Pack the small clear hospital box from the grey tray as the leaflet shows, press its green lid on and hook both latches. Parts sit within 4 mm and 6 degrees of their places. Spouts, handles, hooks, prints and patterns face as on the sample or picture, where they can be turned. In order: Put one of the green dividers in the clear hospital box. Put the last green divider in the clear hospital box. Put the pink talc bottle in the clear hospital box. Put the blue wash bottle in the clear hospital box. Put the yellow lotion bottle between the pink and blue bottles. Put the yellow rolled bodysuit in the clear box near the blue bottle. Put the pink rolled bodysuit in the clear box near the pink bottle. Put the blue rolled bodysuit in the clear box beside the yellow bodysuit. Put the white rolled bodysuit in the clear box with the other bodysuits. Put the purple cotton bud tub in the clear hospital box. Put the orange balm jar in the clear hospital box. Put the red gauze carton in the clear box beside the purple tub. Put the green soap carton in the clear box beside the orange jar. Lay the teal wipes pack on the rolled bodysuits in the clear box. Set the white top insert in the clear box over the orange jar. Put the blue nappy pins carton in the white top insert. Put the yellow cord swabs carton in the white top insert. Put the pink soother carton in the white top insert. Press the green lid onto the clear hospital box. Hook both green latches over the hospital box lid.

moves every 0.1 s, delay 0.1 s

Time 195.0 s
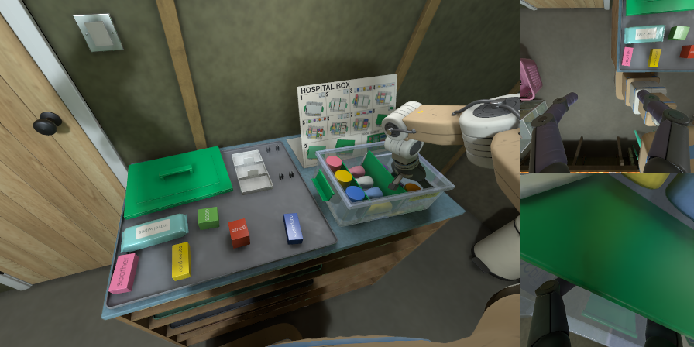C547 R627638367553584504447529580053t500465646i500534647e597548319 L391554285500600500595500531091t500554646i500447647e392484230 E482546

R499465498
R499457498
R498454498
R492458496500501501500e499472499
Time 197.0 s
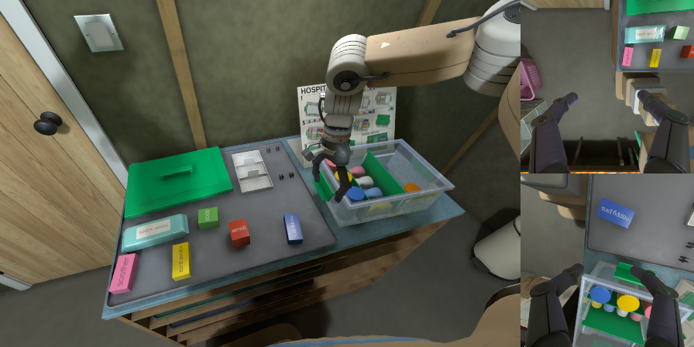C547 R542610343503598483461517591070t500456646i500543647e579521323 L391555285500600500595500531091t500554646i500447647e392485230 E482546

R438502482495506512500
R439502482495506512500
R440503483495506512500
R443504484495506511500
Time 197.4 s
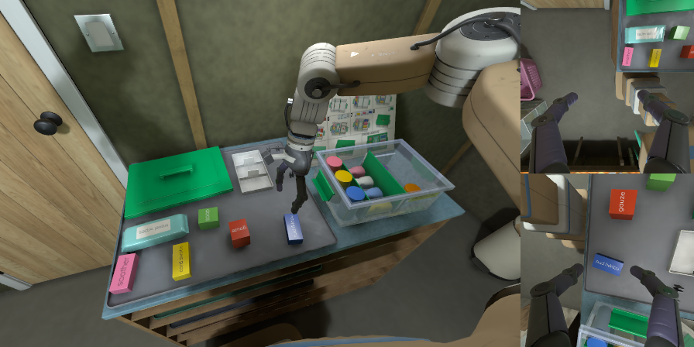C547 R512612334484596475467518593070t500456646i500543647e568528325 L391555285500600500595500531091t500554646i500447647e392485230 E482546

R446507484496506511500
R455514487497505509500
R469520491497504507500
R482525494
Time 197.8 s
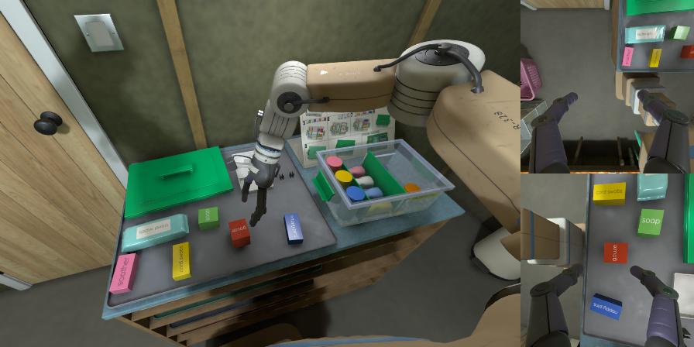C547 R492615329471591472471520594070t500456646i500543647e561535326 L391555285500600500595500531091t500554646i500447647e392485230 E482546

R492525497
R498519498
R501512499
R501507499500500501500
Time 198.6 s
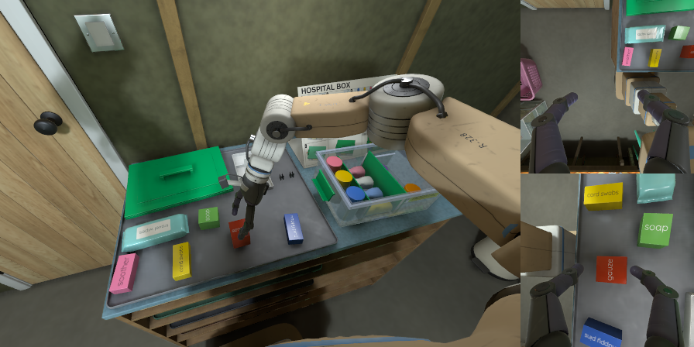C547 R486628327467590470472521594070t500456646i500543647e557544325 L391555285500600500595500531091t500554646i500447647e392485230 E482546

hold
hold
R502499499
R503499500
R503499500
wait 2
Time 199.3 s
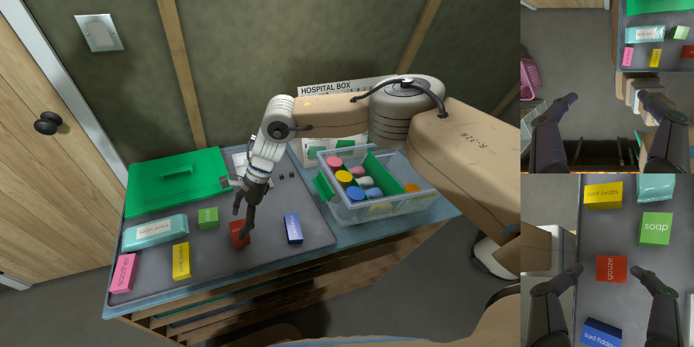C547 R487628327467590471472520594070t500456646i500543647e557544325 L391555285500600500595500531091t500554646i500447647e392485230 E482546

R501504500
R502511500500501501500
R502515500
R501517500
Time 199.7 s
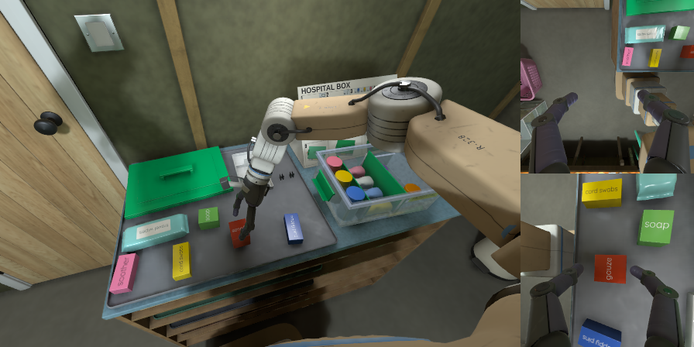C547 R487630327466589470472521594070t500456646i500543647e557546325 L391555285500600500595500531091t500554646i500447647e392485230 E482546

R501515499e492507499
R501511499
R501507499
R501503499
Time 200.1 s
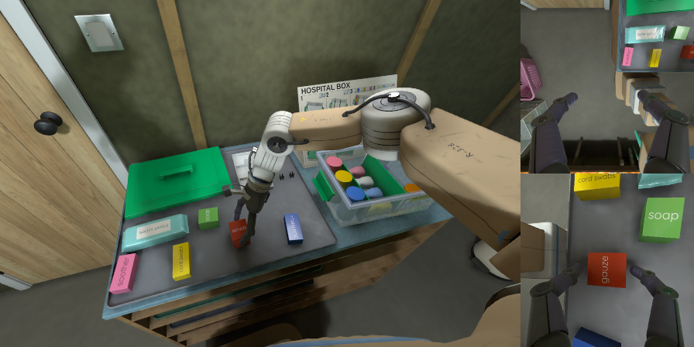C547 R487638328466589471472521594070t500456646i500543647e555550324 L391555285500600500595500531091t500554646i500447647e392485230 E482546

R501500499
hold
hold
Rt500505500i500495500
hold
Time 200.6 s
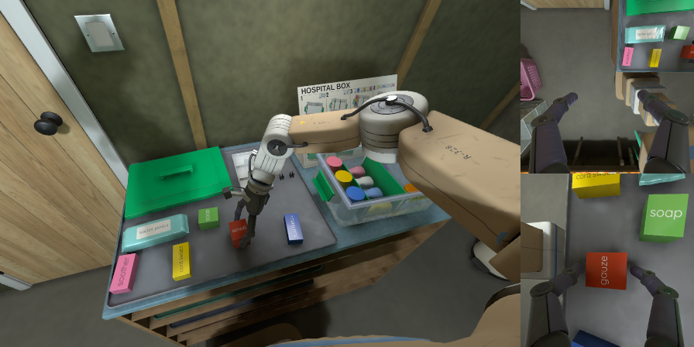C547 R487639328466589471473520594070t500456646i500543647e555551324 L391555285500600500595500531091t500554646i500447647e392485230 E482546

Rt500505500
Rt500505500i500495500
Rt500505500i500495500
Rt500505500i500495500
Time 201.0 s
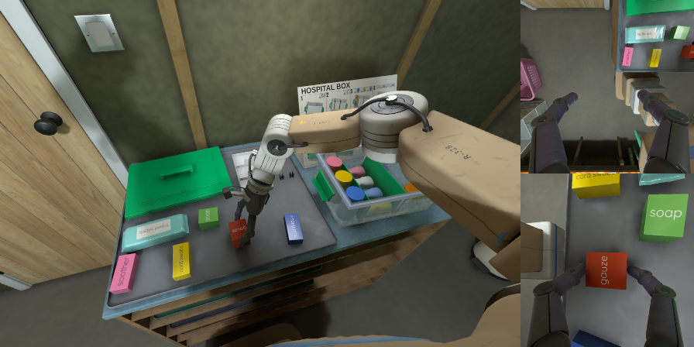C547 R487639328466589471473520594057t500463646i500537647e555550324 L391555285500600500595500531091t500554646i500447647e392485230 E482546

Rt500501500i500498500
Rt500504499i500493499
Rt500508499i500487498
Rt500509498i500485497
Rt500510498i500485497
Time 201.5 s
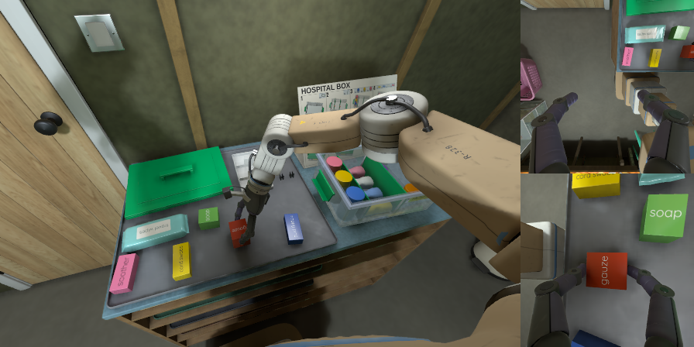C547 R487639328466589471473520594054t500464646i500535647e555550324 L391555285500600500595500531091t500554646i500447647e392485230 E482546

Rt500510498
hold
Ri500485497
hold
R502498499
R502493499
R501486499
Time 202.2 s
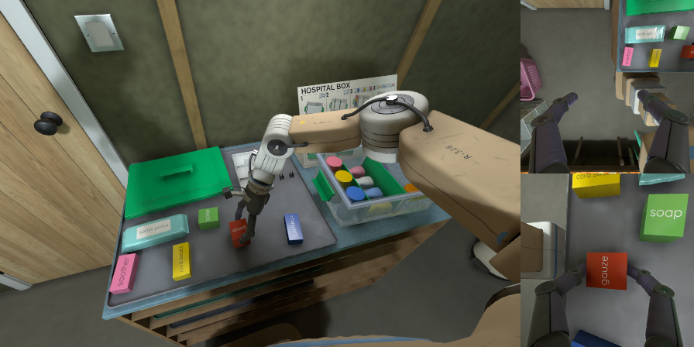C547 R487638328466589471473520594053t500465646i500535647e556550324 L391555285500600500595500531091t500554646i500447647e392485230 E482546

R501475499
R501465499
R501456498
R502453499500499500500
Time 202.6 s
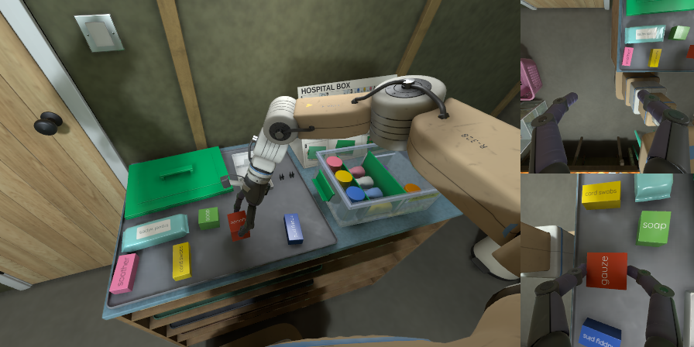C547 R487624328466589471473520594053t500465646i500535647e559542326 L391555285500600500595500531091t500554646i500447647e392485230 E482546

R506454501501496500500e504468501
R513455504503493500500
R523463508507488500500
R531472512510482500500
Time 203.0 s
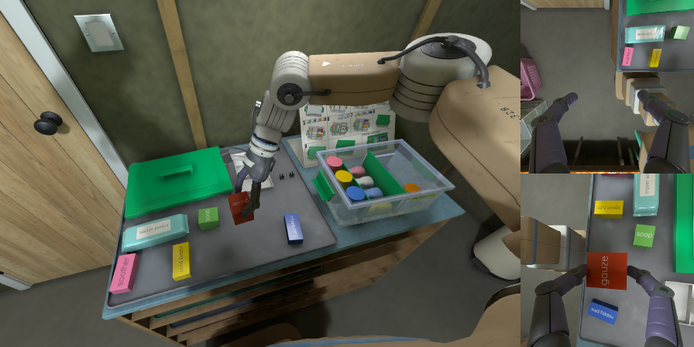C547 R492605330468591473463514592053t500465646i500535647e564528325 L391555285500600500595500531091t500554646i500447647e392485230 E482546

R543483517513475500500
R551493521516469500500
R555497522516466498500
R558498523516465497500e520480492
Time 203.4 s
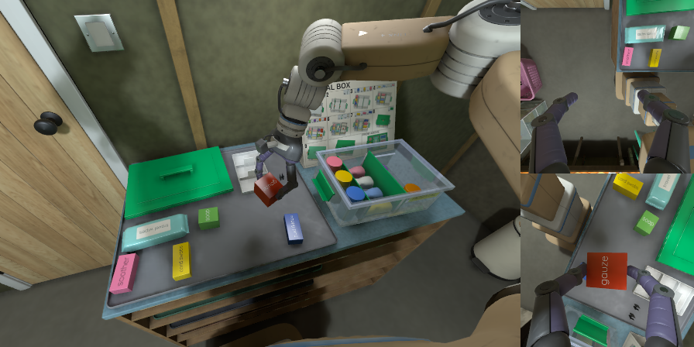C547 R510601338477595481431497573053t500465646i500535647e572521324 L391555285500600500595500531091t500554646i500447647e392485230 E482546

R558499524515464496500
R558499524514463495500
R558499524513463493500
R557499524512463492500e516495494
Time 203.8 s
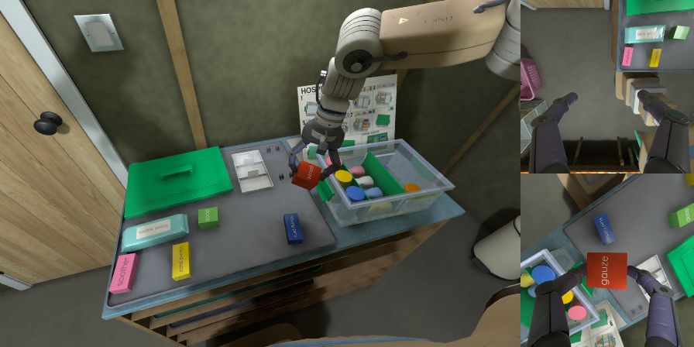C547 R539601351491599495402492517053t500465646i500535647e584513319 L391555285500600500595500531091t500554646i500447647e392485230 E482546

R556499524510463491500e518501495
R558499524509463489500e515502496
R558499524508462488500e514501495
R558499524508462487500e515503495
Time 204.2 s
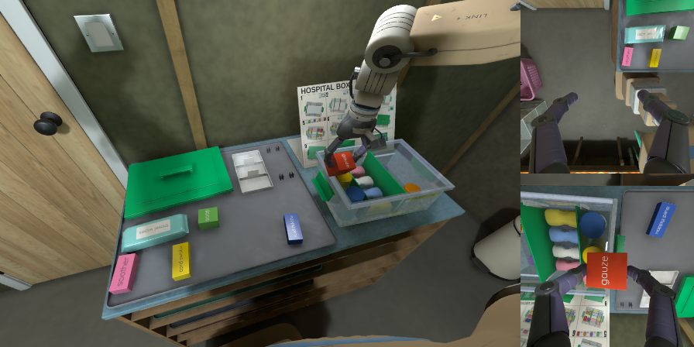C547 R561601361502600506405504468053t500465646i500535647e591513317 L391555285500600500595500531091t500554646i500447647e392485230 E482546

R558499524506463486500e516508496
R557498524505464485500e515511498
R558499525504464483500e514513498
R558499524503464482500e513513498
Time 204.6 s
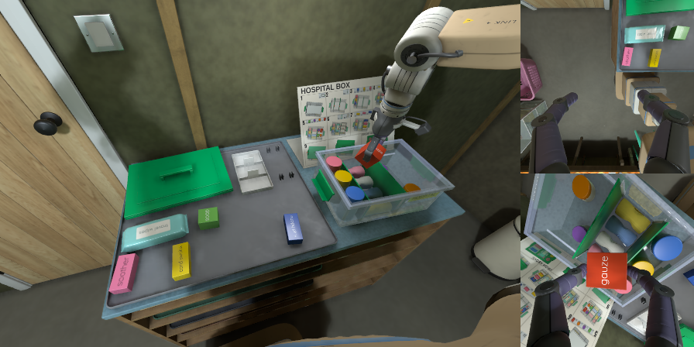C547 R590601374517596520445526420053t500465646i500535647e601517314 L391555285500600500595500531091t500554646i500447647e392485230 E482546

R555499523501466482500e511515499
R552499522500469482500e510517499
R544500518500473484500e508515500
R537500516500478486500e506514500
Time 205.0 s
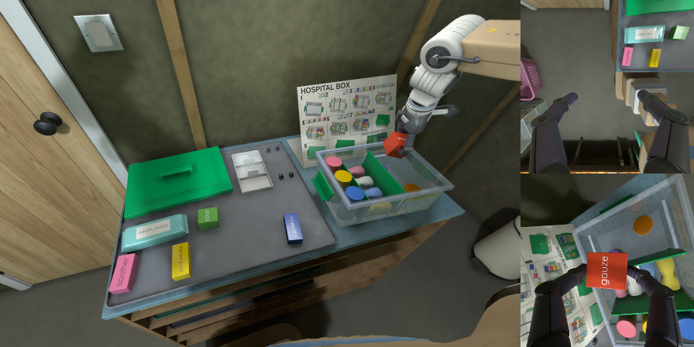C547 R612602384528591530495533406053t500465646i500535647e606523313 L391555285500600500595500531091t500554646i500447647e391485230 E482546

R530501512500483488500e503513502
R521503509500487491500e501510502
R513504505500492494500e500509502
R506505502500496496500e499509502
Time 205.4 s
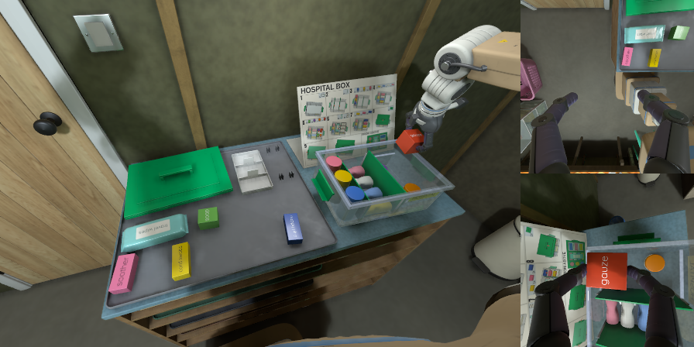C547 R622603389533588536518531407053t500465646i500535647e608527313 L391554285500600500595500531091t500554646i500447647e391485230 E482546

R502503500e499507501
R500501499e498505502
R499500498
hold
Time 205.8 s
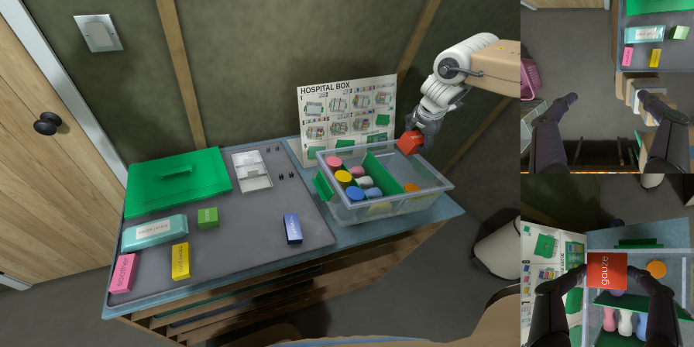C547 R623605389534587536520531407053t500465646i500535647e608529313 L391555285500600500595500531091t500554646i500447647e391485230 E482546

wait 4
R498497498
R497497497
hold
hold
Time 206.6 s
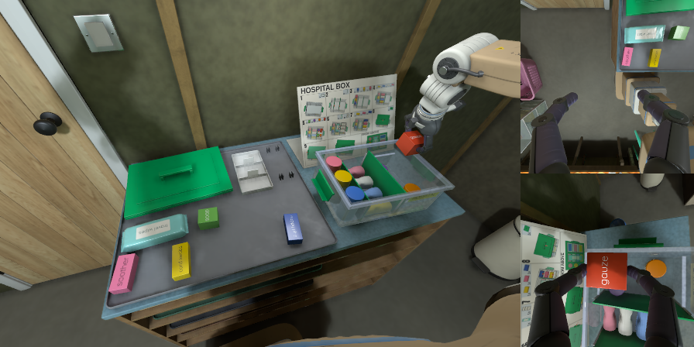C547 R623605389534587536520531407053t500465646i500535647e609529313 L391555285500600500595500531091t500554646i500447647e391485230 E482546

hold
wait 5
R499501501
R498506503500499499500
R498515502e493514508
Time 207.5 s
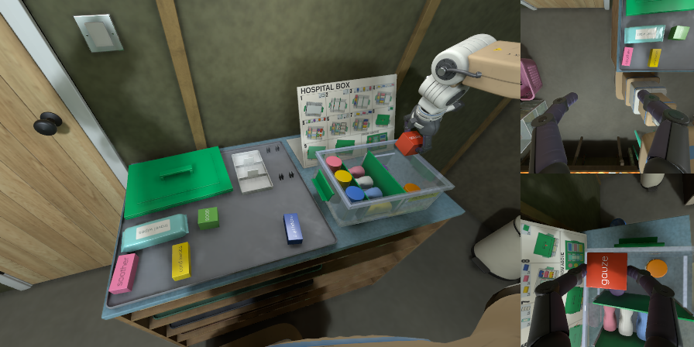C547 R622607390534587536521531407053t500465646i500535647e607530314 L391555285500600500595500531091t500554646i500447647e391485230 E482546

R499524500
R500534498500500500500
R499540498
R499539499
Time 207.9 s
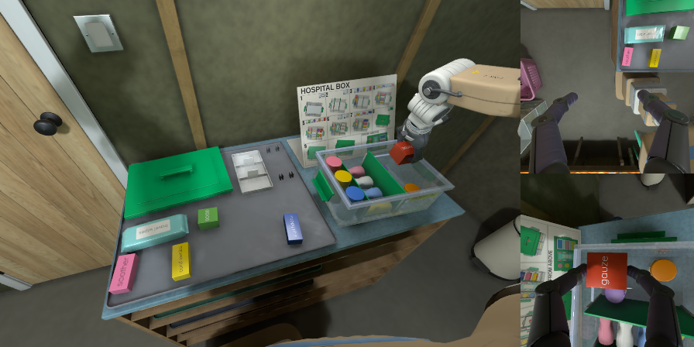C547 R622619390534587536521530407053t500465646i500535647e606536315 L391555285500600500595500531091t500554646i500447647e391485230 E482546

R499535498
R499527498
R500519498
R499512499
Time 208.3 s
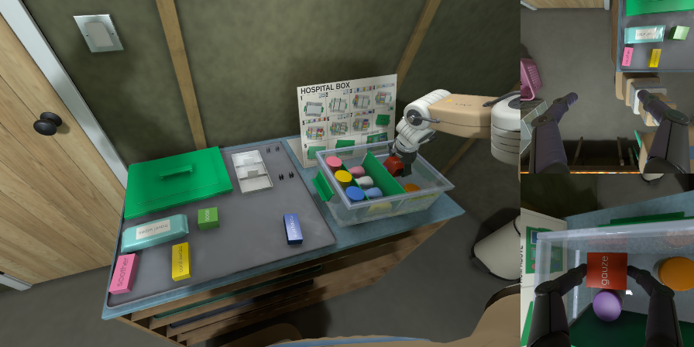C547 R622634390534587536521530407053t500465646i500535647e603546317 L391555285500600500595500531091t500554646i500447647e391485230 E482546

R499508498
R499504498
R499501499
hold
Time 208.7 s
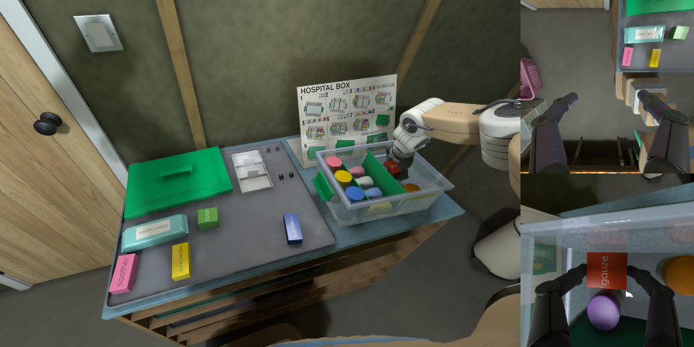C547 R622638391534587536521530407053t500465646i500535647e601549318 L391555285500600500595500531091t500554646i500447647e391485230 E482546

R500498498
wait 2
R499498498t500507499i500489498
Rt500502500i500496500
Rt500499500i500501500
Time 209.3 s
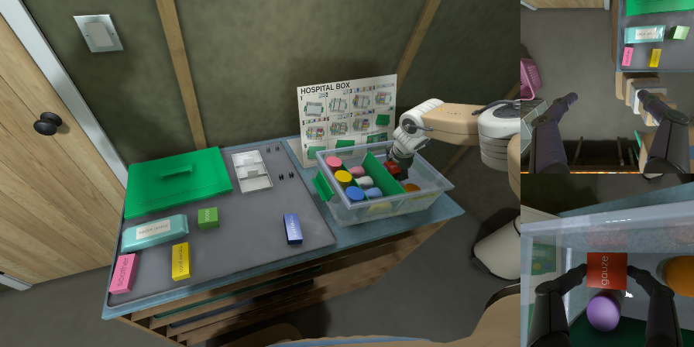C547 R622638390534587536521530407053t500465646i500535647e601549317 L391555285500600500595500531091t500554646i500447647e391485230 E482546

Rt500497500i500503500
Rt500497500i500503500
hold
R500497499
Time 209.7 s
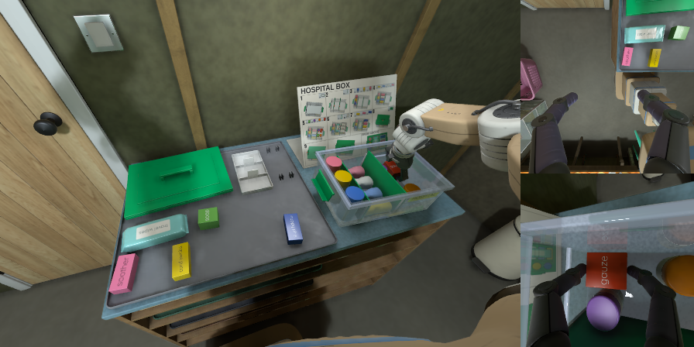C547 R622638390534587536521530407060t500461646i500538647e601549317 L391555285500600500595500531091t500554646i500447647e391485230 E482546

R499493498
R499486498
R500476498
R500467498
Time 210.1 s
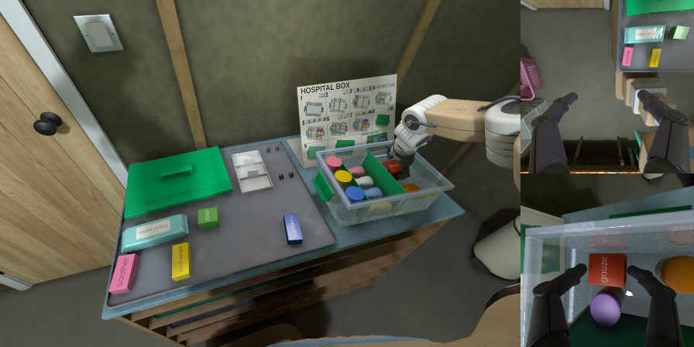C547 R622633390534587536521530407061t500461646i500539647e603546317 L391555285500600500595500531091t500554646i500447647e391485230 E482546

R498463497
R495465496499499500500t500495500i500505500
R485470494499496500500
R473476491498493500500
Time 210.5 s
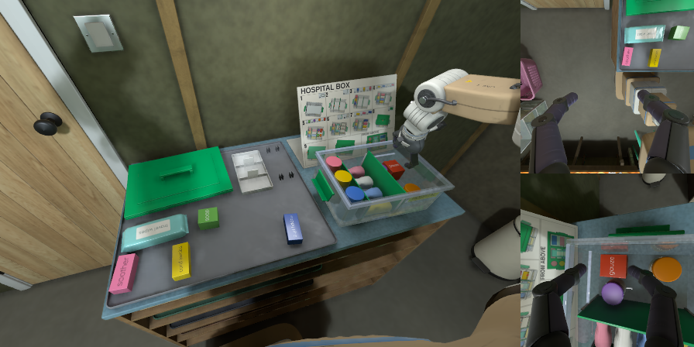C547 R621620390533587536523530407065t500459646i500540647e606539315 L391555285500600500595500531091t500554646i500447647e391485230 E482546

R460481486496489500500
R450486482496487500500
R443490481496485500500e493490503
R441492480496484501500e488489507
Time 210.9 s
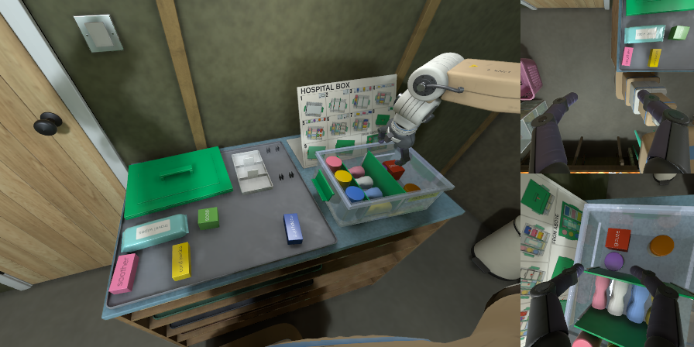C547 R599612383526589538541526413070t500456646i500543647e608532314 L391555285500600500595500531091t500554646i500447647e391485230 E482546

R441493480496484501500
R440493480496483501500
R442493480496484501500
R444494480497484500500e475489511
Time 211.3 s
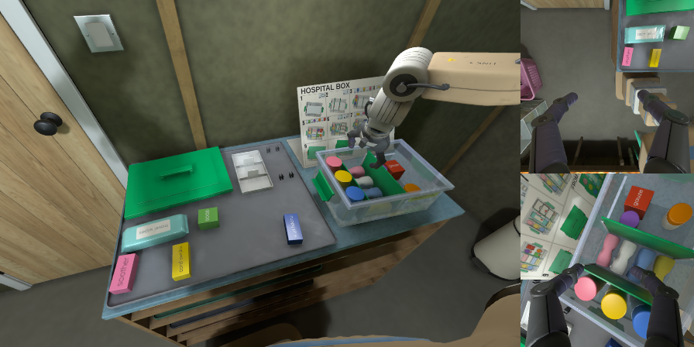C547 R573610375516591539561522424070t500456646i500543647e602529317 L391555285500600500595500531091t500554646i500447647e392485230 E482546

R450494483498486500500e475486509
R457494485498488501500e477491508
R466495488499490501500e482495506
R475496491499492501500
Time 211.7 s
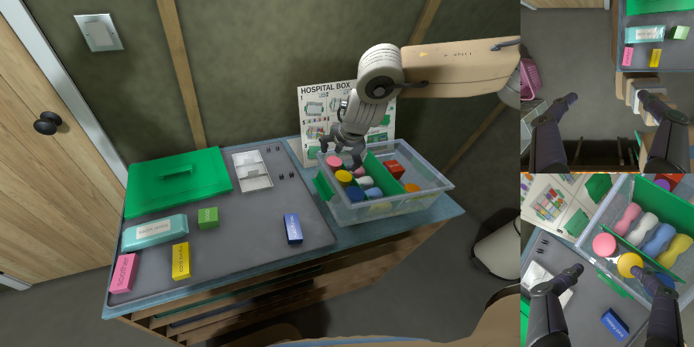C547 R556608369509591539574520435070t500456646i500543647e594525320 L391555285500600500595500531091t500554646i500447647e392485230 E482546

R483497493499495501500
R489498495500497500500
R494499497
R497499498
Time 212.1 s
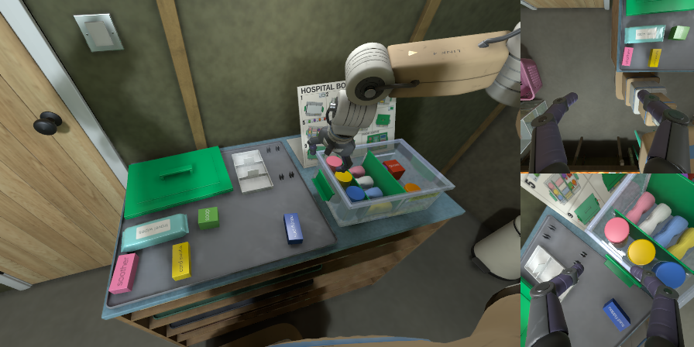C547 R549607367507592540578520441070t500456646i500543647e590523321 L391554285500600500595500531091t500554646i500447647e392484230 E482546

hold
hold
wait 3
R502499499
hold
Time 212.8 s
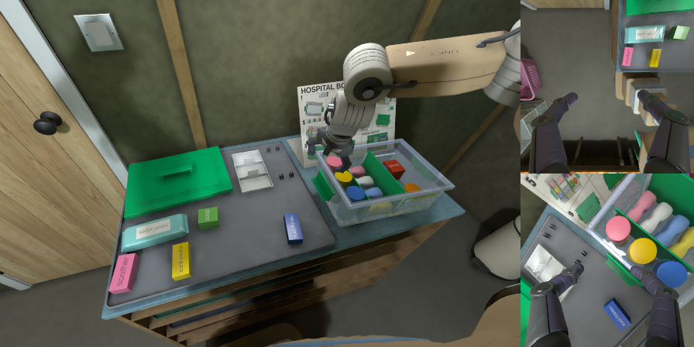C547 R548607367506592539578520441070t500456646i500543647e589523321 L391554285500600500595500531091t500554646i500447647e392484230 E482546

hold
hold
B500500505
B500500518
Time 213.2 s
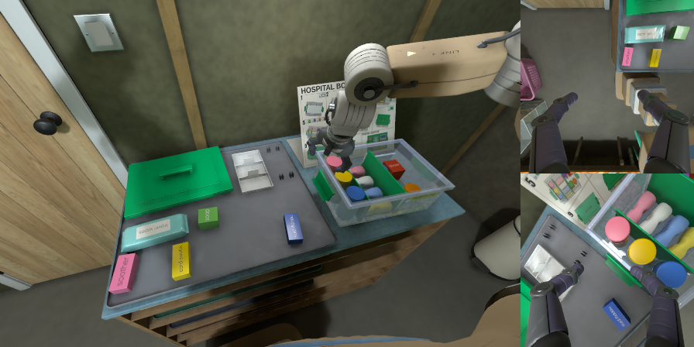C547 R549607367506592539578520441070t500456646i500543647e590523321 L391554285500600500595500531091t500554646i500447647e392484230 E482546

B500500532
B500500537
B500500528
hold
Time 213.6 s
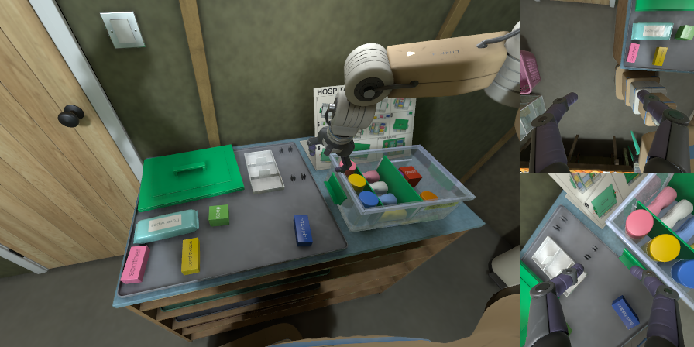C547 R549607367506592539578520441070t500456646i500543647e589523322 L391554285500600500595500531091t500554646i500447647e392484229 E482546

hold
hold
hold
hold
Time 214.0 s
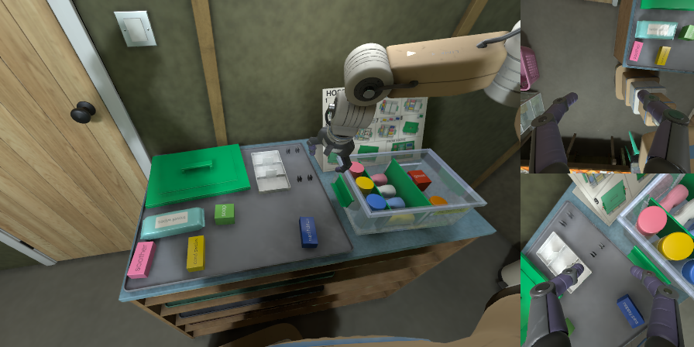C547 R549607367506592539578520441070t500456646i500543647e590523321 L391554285500600500595500531091t500554646i500447647e392484230 E482546

R495500497500499500500
R490502495500497500500
R481504493500494500500
R471507490500492500500
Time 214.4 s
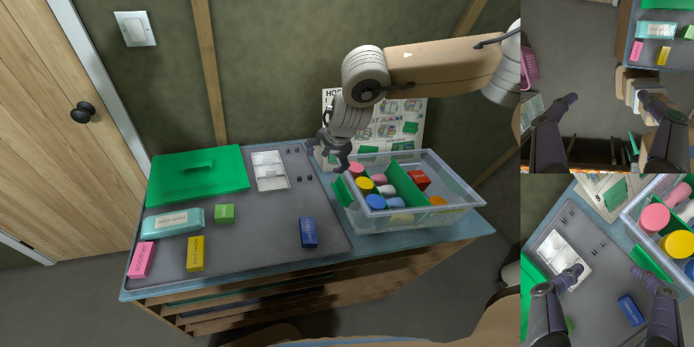C547 R546608366505592540580520443070t500456646i500543647e587524322 L391554285500600500595500531091t500554646i500447647e392484230 E482546

R460511486500489500500
R451513484500486500500
R447515483500485500500
R445516482501484501500
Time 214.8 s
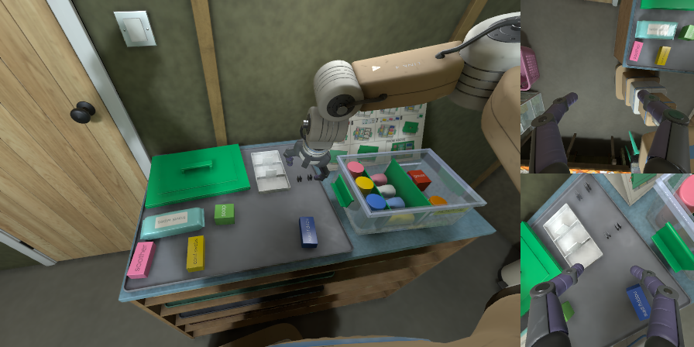C547 R530613361500592540588520456070t500456646i500543647e577526324 L391554285500600500595500531091t500554646i500447647e392484230 E482546

R443516481501484501500e457511502
R443516480502483500500e455512499
R445515481502484500500e457514496
R447515482502485501500e460513493
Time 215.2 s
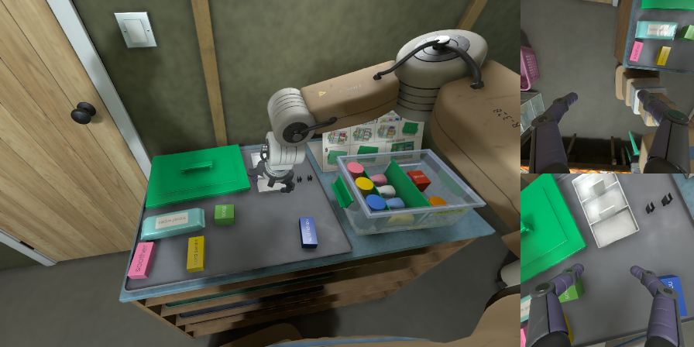C547 R505621353490591540596520478070t500456646i500543647e559532325 L391555285500600500595500531091t500554646i500447647e392485230 E482546

R453513485502486501500e465513492
R461512486502488501500e471512492
R468508488502490501500e477511492
R477505492502493501500e483507494
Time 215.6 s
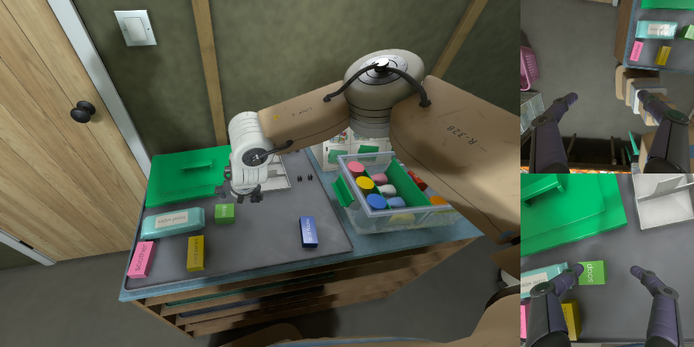C547 R481628345481590539598520501070t500456646i500543647e540538321 L391555285500600500595500531091t500554646i500447647e392485230 E482546

R484504494501495501500e489506496
R491502496501497501500
R496501498
R498500498
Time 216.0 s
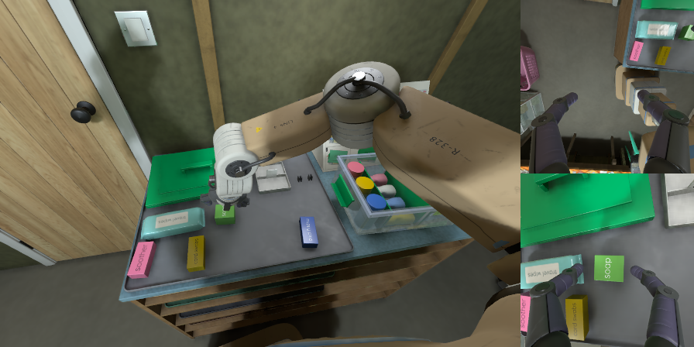C547 R475630343478589539598521508070t500456646i500543647e537539319 L392554285500600500595500531091t500554646i500447647e393484230 E482546

R500499499500499500500
hold
hold
hold
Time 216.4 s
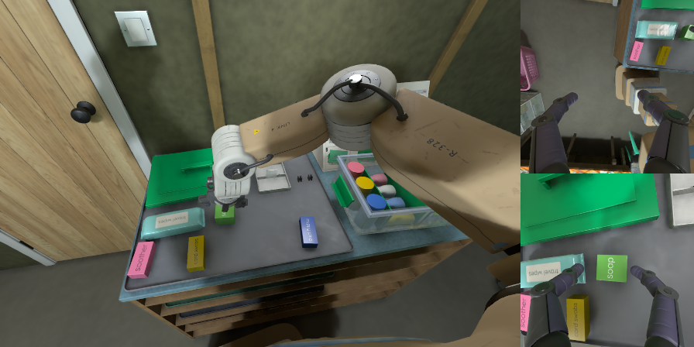C547 R474630343478589539597521509070t500456646i500543647e536540319 L391555285500600500595500531091t500554646i500447647e392484230 E482546

hold
hold
R502498499
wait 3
R502505500
R502511500
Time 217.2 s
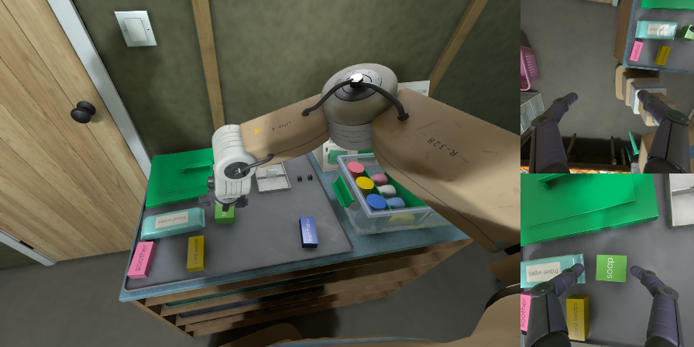C547 R474631344478589539597521509070t500456646i500543647e537540319 L391555285500600500595500531091t500554646i500447647e392484230 E482546

R501516500
R501518500501501501500
R502516499
R501512499
